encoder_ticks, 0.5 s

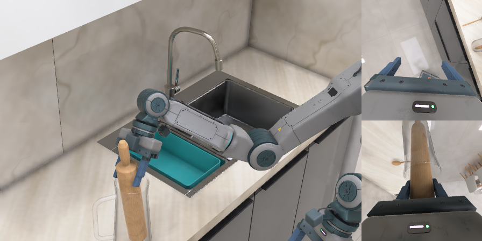R joints 54 -9 69 21 -97 -34, 796 -45 304, 34 49 -80, -76 65 7, 55. L joints -7 137 140 -95 43 86, 440 374 399, 41 15 -90, 34 -94 0, 110. Torso joints 923. Camera 785 1169 1342, -8 -81 -57, -100 8 3
2665,1940,2833,2289,939,1663,55,1970,3606,3637,967,2543,3023,110,923

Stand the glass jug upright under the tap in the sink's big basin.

2667,1941,2832,2290,939,1664,80,1969,3607,3636,968,2541,3023,110,923
